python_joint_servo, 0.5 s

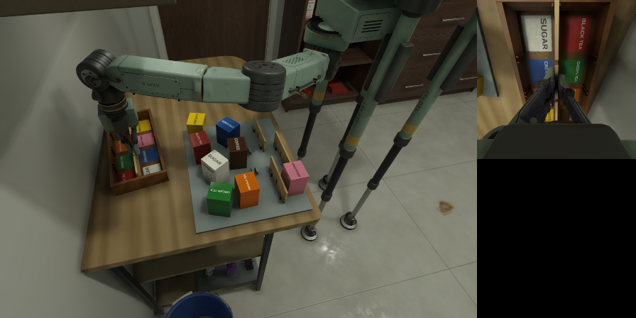R joints -44 104 94 69 75 92 59, 842 98 858, 0 0 -100, 99 10 0, 4. Torso joints 580. Base. Camera 681 687 1410, -17 -64 -75, -97 26 1
arm.servo_j([-0.769, 1.818, 1.635, 1.209, 1.318, 1.602, 1.031])
arm.gripper.move(0.004)
torso.move(0.580)
base.move(0.000, 0.000, 0.000)

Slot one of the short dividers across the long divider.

arm.servo_j([-0.770, 1.819, 1.635, 1.210, 1.317, 1.602, 1.031])
arm.gripper.move(0.019)
